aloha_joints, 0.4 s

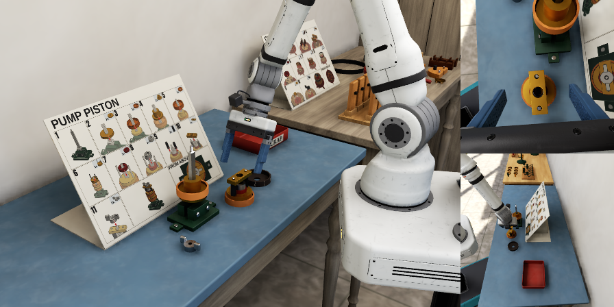R joints 28 19 138 49 34 45, 411 -79 102, 20 38 -91, 89 -45 1, 90. Torso joints 490. Base. Camera 260 999 647, 15 -89 -43, -99 -17 0
[0.486, 0.325, 2.401, 0.858, 0.596, 0.788, 0.81, 0.490, 0.000, 0.000, 0.000]

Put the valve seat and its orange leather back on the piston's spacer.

[0.485, 0.391, 2.401, 0.928, 0.558, 0.691, 0.81, 0.490, 0.000, 0.000, 0.000]
